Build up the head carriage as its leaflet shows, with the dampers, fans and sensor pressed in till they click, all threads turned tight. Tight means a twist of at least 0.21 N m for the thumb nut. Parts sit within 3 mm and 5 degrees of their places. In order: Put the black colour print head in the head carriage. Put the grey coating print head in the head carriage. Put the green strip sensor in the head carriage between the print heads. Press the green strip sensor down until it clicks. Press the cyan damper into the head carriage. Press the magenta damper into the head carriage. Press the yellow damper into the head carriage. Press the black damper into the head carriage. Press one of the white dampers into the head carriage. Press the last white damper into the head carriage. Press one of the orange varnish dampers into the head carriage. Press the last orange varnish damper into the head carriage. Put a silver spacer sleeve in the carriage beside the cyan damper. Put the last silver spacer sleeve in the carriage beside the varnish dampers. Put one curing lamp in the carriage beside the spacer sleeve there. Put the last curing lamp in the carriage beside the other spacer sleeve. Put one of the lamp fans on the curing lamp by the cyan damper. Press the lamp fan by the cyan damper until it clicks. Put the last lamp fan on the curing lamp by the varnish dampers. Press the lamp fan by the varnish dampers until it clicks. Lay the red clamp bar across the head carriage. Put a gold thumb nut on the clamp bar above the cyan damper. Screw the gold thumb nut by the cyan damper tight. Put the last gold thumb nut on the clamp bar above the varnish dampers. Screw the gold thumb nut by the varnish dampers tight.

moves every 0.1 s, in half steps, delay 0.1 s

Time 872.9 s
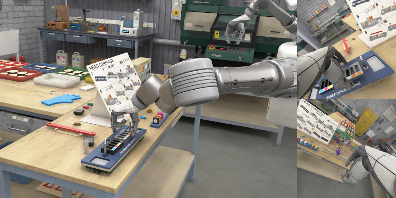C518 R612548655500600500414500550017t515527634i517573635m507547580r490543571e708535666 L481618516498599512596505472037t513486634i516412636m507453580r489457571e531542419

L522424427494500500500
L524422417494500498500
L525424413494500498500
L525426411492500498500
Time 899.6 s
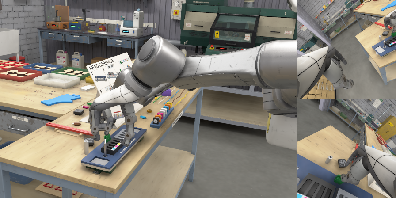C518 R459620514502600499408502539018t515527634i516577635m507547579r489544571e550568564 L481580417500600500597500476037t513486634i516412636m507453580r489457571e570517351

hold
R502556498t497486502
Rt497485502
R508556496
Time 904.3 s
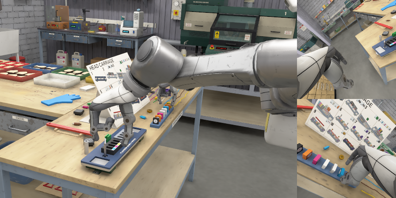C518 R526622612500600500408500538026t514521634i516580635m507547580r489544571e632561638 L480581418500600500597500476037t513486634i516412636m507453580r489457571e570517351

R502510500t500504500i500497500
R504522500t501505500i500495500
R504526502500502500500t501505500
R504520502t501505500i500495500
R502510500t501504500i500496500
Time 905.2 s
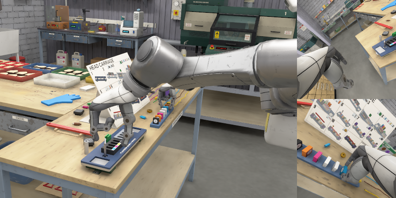C518 R527627613500600500408500539012t515531634i516571635m507547580r489544571e632564637 L480581418500600500597500476037t513486634i516412636m507453580r489457571e570517351

Rt500504499i500496499
Rt501512496i502488496m500500498r500500498
Rt502520493i504480493m500500496r500500497
Rt502522492i504479492r500500497
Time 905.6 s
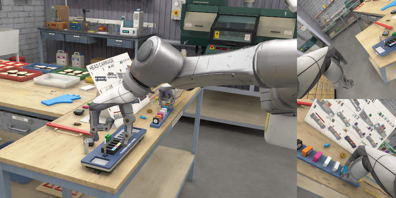C518 R527627613500600500408500539010t516532634i517569635m507547578r489544570e632564637 L480581418500600500597500476037t513486634i516412636m507453580r489457571e570517351

Rt502522493i503479493m500500497r500500497
R502496500t501521493m500500497r500500497
R502486500t502521493m500500497r500500497
R502470500t502521493m500500497r500501497
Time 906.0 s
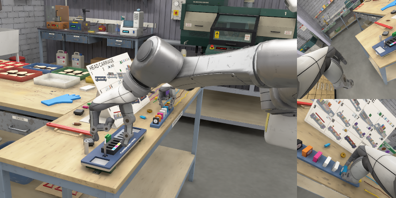C518 R527627613500600500408500539009t516533634i517569635m507547574r489544566e632564637 L480581418500600500597500476037t513486634i516412636m507453580r489457571e570517351

R498450494t502521493m500500497r500501497
R493434482t502521493m500500497r500501497
R482426453t502521493m500500497r500501497
R470426424t502521493m500501497e436472491
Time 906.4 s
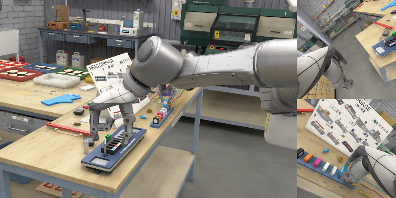C518 R525614608500600500408500539009t516533634i517569635m507547570r489545562e629558637 L480580418500600500597500476037t513486634i516412636m507453580r489457571e570517351

R457436404t502521493r500501498
R454450393t502521493r500501499
R452464387t502521493
R452472385t502521493
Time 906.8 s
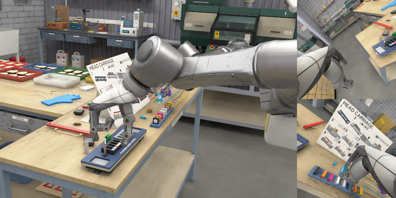C518 R515604587500600500408500539010t516533634i517569635m507548568r489546560e609556632 L480581418500600500597500476037t513486634i516412636m507453580r489457571e570517351

R452476385500502500500t502521493e387500446
R450480383t502521493e389496438
R450486385t502521493e394498430
R450490383t502521493e398502422
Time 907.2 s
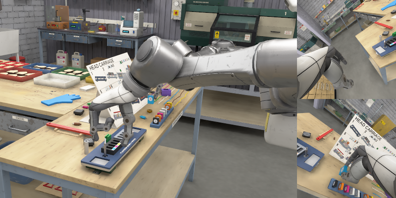C518 R504600562501600500408500540010t516533634i517569635m507548568r489546560e586556620 L480581417500600500597500476037t513486634i516412636m507453580r489457571e570516351

R452492383t502521493e402500415
R452494383t502521493e409496409
R452498385t502521493
R452500385500502502500t502521493
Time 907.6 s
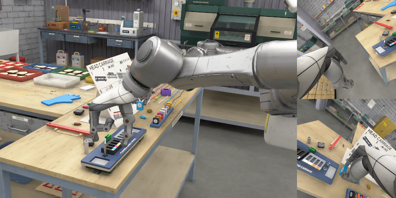C518 R492599538501600501408501540010t516533634i517569635m507548568r489546560e567555601 L480581417500600500597500476037t513486634i516412636m507453580r489457571e571517351

R452506385t502521493
R452510385t502521493e440500391
R452514385498500502500t502521493e446502385
R452520387t502521493e456504386
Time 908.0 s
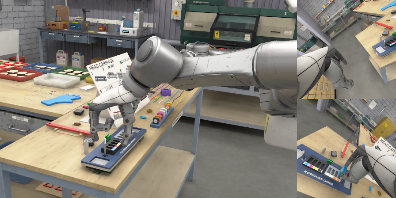C518 R481601513501600501409501541010t516533634i517569635m507548568r489546560e553556578 L480581417500600500597500476037t513486634i516412636m507453580r489457571e570517351

R454528391t502521493
R457534402t502521493
R468538426t501521493
R480540453t501521493
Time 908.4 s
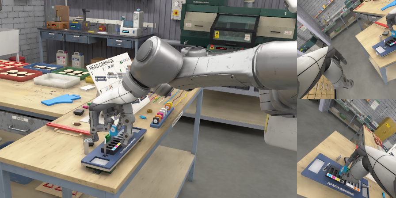C518 R472608492501600500409501541010t516533634i517569635m507548568r489546560e548559556 L480581417500600500597500476037t513486634i516412636m507453580r489457571e570517351

R491534479t501521493
R498524496t501521493
R502512502t501521493
R502504502t501521493
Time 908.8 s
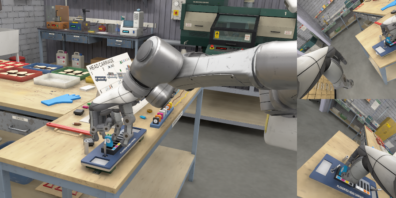C518 R471614489500600500409500541010t516533634i517569635m507548568r489546560e547562552 L480581418500600500597500476037t513486634i516412636m507453580r489457571e570517351

R502500502500502502500t501521493
Rt501521493
Rt501521493
Rt501521493
Rt501521493
R504496502t501521493
R506496504t501521493
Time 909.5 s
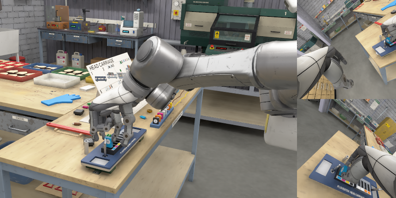C518 R470615490500600500409500542010t516533634i517569635m507548568r489546560e547563552 L480581417500600500597500476037t513486634i516412636m507453580r489457571e570517351

Rt501521493
Rt501521493
R502498500t501521493
Rt501521493
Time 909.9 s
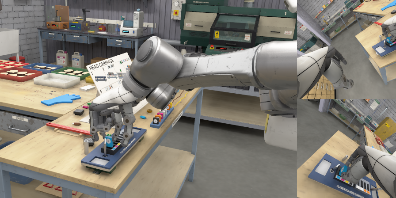C518 R471614490500600500409500542010t516533634i517569635m507548568r489546560e548563553 L480581417500600500597500476037t513486634i516412636m507453580r489457571e570517351

R504498500500498500500t501521493
R504500500502496502500t501521493
R504502502t501521493
R504506500t501521493
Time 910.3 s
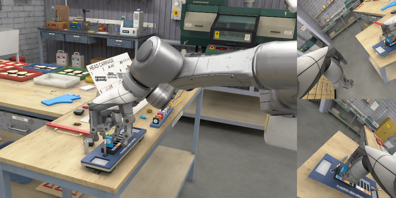C518 R471615490499600501408499540010t516533634i517569635m507548568r489546560e548563553 L480581417500600500597500476037t513486634i516412636m507453580r489457571e570517351

R504508500t501521493
R504510500t501521493
R504510502t501521493
R504508502t501521493
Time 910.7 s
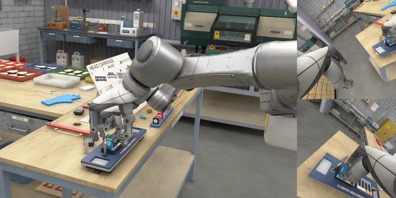C518 R471617490499600501408499540010t516533634i517569635m507548568r489546560e548564553 L480581417500600500597500476037t513486634i516412636m507453580r489457571e570517351

R502506502t501521493
Rt501521493
Rt501521493
Rt501521493i503479492
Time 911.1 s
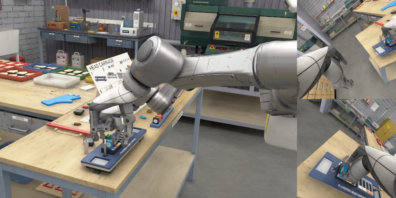C518 R471618490499600501408499540010t516533634i517569635m507548568r489546560e548565553 L480581417500600500597500476037t513486634i516412636m507453580r489457571e570517351

Rt501521493
R504504500t503533486i506468485
R506510500t506544477i509458476e500500496
R506516500t506545476i509457475
R506522500t506544477i509456475
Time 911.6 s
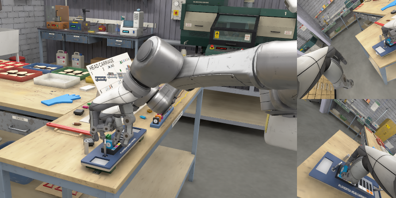C518 R471618490498600501408498540008t516534633i517569635m507548568r489546560e548564553 L480580417500600500597500476037t513486634i516412636m507453580r489457571e570517351

R506528500t505542478i509455474
R506532500t505541478i509454475
R504534500t505540478
R504532502t505540478i509453476
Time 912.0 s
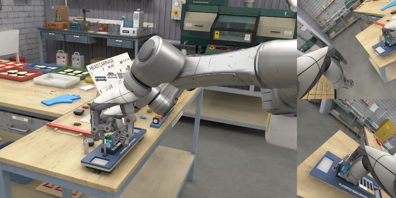C518 R472619490497600501408497540006t517538632i516573634m507548568r489546560e548565553 L481580417500600500597500476037t513486634i516412636m507453580r489457571e570517351

Rt505539479
Rt505539479
Rt505539479
R500520502t502521492i504473492
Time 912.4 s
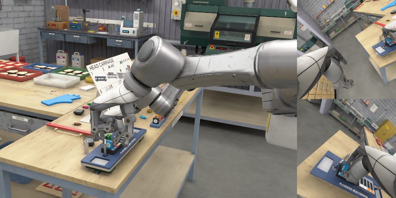C518 R472619490497600501408497540006t517539631i516574634m507548568r489546560e548566553 L481580417500600500597500476037t513486634i516412636m507453580r489457571e570517351

R500504504t500499500i500499500
R500496504i500501500
R502496502500500498500
R504488502t500502499i500502500
